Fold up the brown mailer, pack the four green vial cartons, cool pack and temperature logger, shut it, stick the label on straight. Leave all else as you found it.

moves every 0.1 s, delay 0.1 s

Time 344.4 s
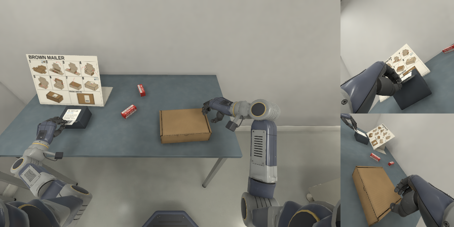C550 R544625353483597520437474573032t515523625i521570625m504570626r488571622l473573609e569628264 L364649356498561579501579439000t515457624i521445625m504445626r487447622l472449610e427624265 E500550

L501476503i500509497m500508496
L501467504r500502499
L501459504r500499500
L501458504
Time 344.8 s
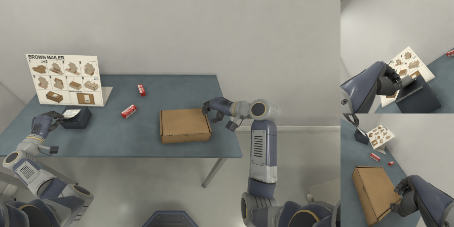C550 R544625353483597520437474573032t515523625i521570625m504570626r488571622l473573609e569628264 L364638357498562579501579438000t515456624i521446625m504446626r488450620l473449610e429625264 E500550

L501473502
L501490500
hold
hold
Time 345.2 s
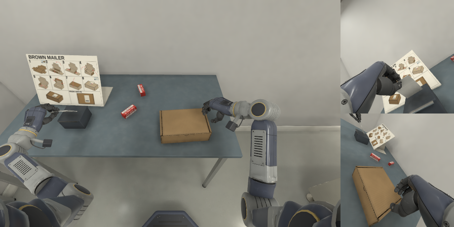C550 R544625353483597520437474573032t515523625i521570625m504570626r488571622l473573609e569628264 L364629359498562579501579438000t515456624i521446625m504446626r488449620l472449610e428624265 E500550

L522491503497499500500
L544482506494499499500t501487495i499509496
L553479506494499499500
L553481506495500500500
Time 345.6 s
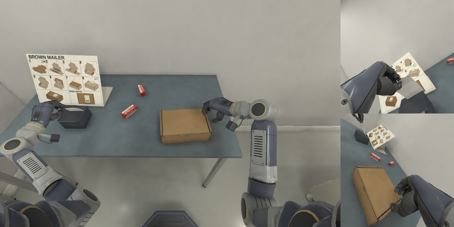C550 R544625353483597520437474573032t515523625i521570625m504570626r488571622l473573609e569628264 L376624361498566575502575434000t515456624i521446625m504446626r488449620l472449610e434627262 E500550

L552483505495500500500
L551485505495499499500
L551486504496499499500
L552487503497500500500
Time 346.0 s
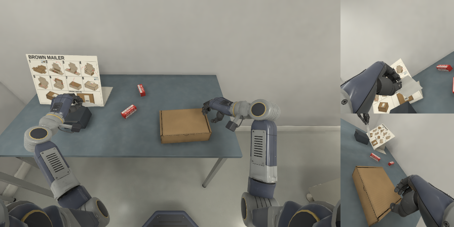C550 R544625353483597520437474573032t515523625i521570625m504570626r488571622l473573609e569628264 L401617364498572569504569428000t515456624i521446625m504446626r488449620l472449610e444630255 E500550

L552488502498500500500
L552490502498500500500
L552491502m501508496
L551493501499499500500
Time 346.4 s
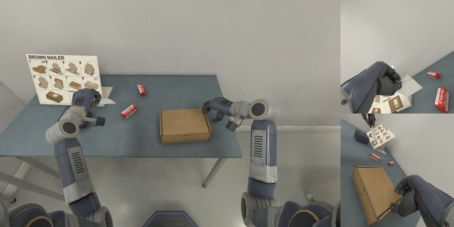C550 R544625353483597520437474573032t515523625i521570625m504570626r488571622l473573609e569628264 L424613366497574567504567426000t515456624i521446625m504446626r488449620l472449610e448631250 E500550

L551495500
L551495499501499500500
L551497498
L551498498502500500500
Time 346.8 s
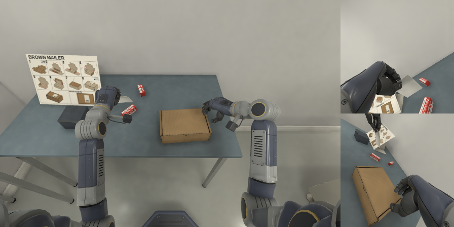C550 R544625353483597520437474573032t515523625i521570625m504570626r488571622l473573609e569628264 L444611366496574567505567426000t515456624i521446625m504446626r488449620l472449610e449632247 E500550

L551499498503500500500
L551501497503499500500
L551503496504499500500t500488495i499510496m501508495
R501499500500499499500t500496500i500504500m500504500r500504500l500504500 L551504496505499500500
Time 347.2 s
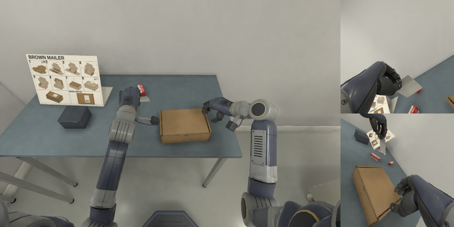C550 R544625353483597520437474573032t515523625i521570625m504570626r488571622l473573609e569628264 L467611366496571570505570429000t515456624i521446625m504446626r488449620l472449610e450632246 E500550

R509499507502495495500t500495500i500505500m500505500r500505500l500505500 L551504495505499500500
R518498515503490492500 L551505494506499501500
R522498519504488490500 L551508494506499501500
R522498519504488489500 L552509494507500500500
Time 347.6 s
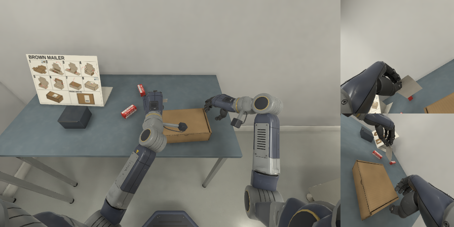C550 R549625358490597521428478565041t515519625i521575625m504575626r488575622l473577609e572625268 L489613365494565575505576435000t515457624i521446625m505447625r488449620l472449610e452632249 E500550

R522497518504488489500 L552510493508500500500
R522497517504488489500 L551511492508499500500
R522498517504488489500 L551513491509499501500
R520498516504489490500 L548513491509500501500
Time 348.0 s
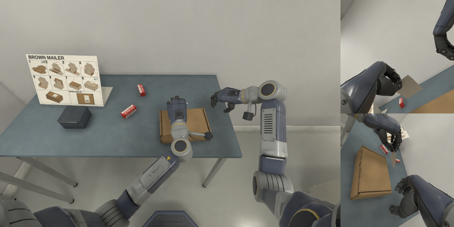C550 R559625366501596526414487549042t515518625i521575625m504575626r488576622l473578609e578619278 L512618363492556582505583444000t515457624i521446625m505447625r488449620l472449610e457630255 E500550

R512498510503493494500 L529507494506500500500
L508501497
hold
hold
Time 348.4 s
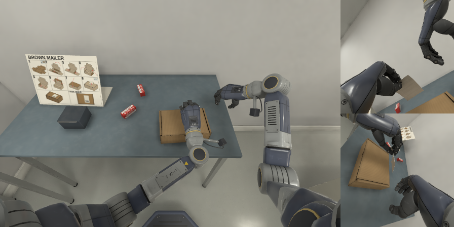C550 R564624370506595530409492541042t515518625i521575625m504575626r488576622l473578609e581615282 L523621361492550586505587451000t515457624i521446625m505447625r488449620l472449610e462628260 E500550

hold
Lt501488496m500508496
L499500500
L498500500
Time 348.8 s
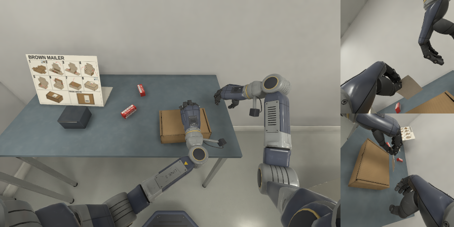C550 R564624371506595530409492542042t515518625i521575625m504575626r488576622l473578609e581615282 L523621361492550586505587450000t515457624i521446625m505447625r488449620l472449610e462628260 E500550

hold
hold
hold
hold
L498507497500501501500
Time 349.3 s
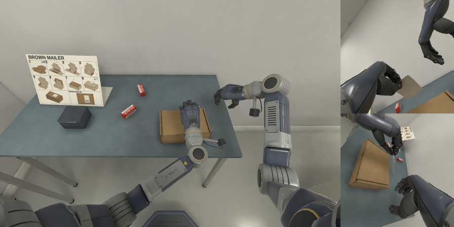C550 R564624370506595530409492542042t515518625i521575625m504575626r488576622l473578609e581615282 L522621361492550586505587450000t516457624i521446625m505447625r488449620l472449610e462628260 E500550

L498515496500502502500
L498518496500503503500
L498516496500503503500
L499510497500502502500
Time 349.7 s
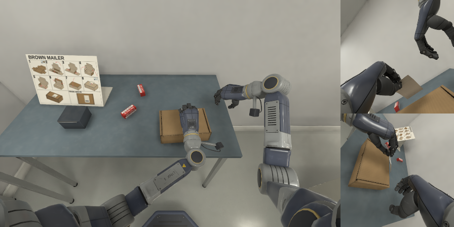C550 R564624370506595530409492542042t515518625i521575625m504575626r488576622l473578609e581615282 L522626360493550586501587450000t516457624i521446625m505447625r488449620l472449610e460629258 E500550

hold
L499499499
Lm500509495
hold
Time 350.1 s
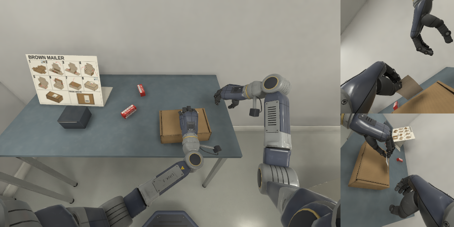C550 R564624370506595530409492542042t515518625i521575625m504575626r488576622l473578609e581615282 L522629360493550586498587450000t516457624i521446625m505447625r488449620l472449610e459629257 E500550

hold
hold
L499499498
hold
